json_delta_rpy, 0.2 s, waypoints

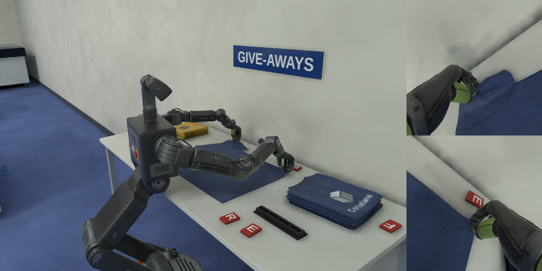R 694 -131 27, 2 0 -100, 98 19 2, 0, tips 17 48 120, 22 59 126, 5 55 124, -12 50 122, -28 52 109. L 671 351 44, 2 -1 -100, -98 -19 -2, 0, tips 16 -52 119, 23 -59 125, 3 -57 124, -12 -53 121, -27 -55 110. Base. Camera -341 -1462 828, 37 87 -34, 91 -41 -3

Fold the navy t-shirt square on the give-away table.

{"right": {"position": {"x": -3.1, "y": -2.2, "z": 9.9}, "rotation": {"roll": 0.2, "pitch": -0.9, "yaw": 0.0}, "thumb": {"thumb_x": 4.1, "thumb_y": 31.8, "thumb_z": -21.2}, "index": {"index_x": -2.9, "index_y": -29.2, "index_z": -14.2}, "middle": {"middle_x": 0.0, "middle_y": -10.9, "middle_z": -5.5}, "ring": {"ring_x": 0.0, "ring_y": -0.3, "ring_z": 0.0}, "little": {"little_x": 0.0, "little_y": -1.0, "little_z": 0.0}}, "left": {"position": {"x": -8.6, "y": -1.3, "z": 19.5}, "rotation": {"roll": 0.0, "pitch": -0.5, "yaw": 0.2}, "thumb": {"thumb_x": 5.9, "thumb_y": -27.9, "thumb_z": -19.0}, "index": {"index_x": -4.0, "index_y": 25.0, "index_z": -12.0}, "middle": {"middle_x": 1.2, "middle_y": 10.6, "middle_z": -5.2}, "ring": {"ring_x": 0.0, "ring_y": 0.1, "ring_z": 0.0}, "little": {"little_x": 0.1, "little_y": 0.0, "little_z": 0.0}}, "base": {"forward": -0.1, "left": 0.0, "turn_left": 0.0}}
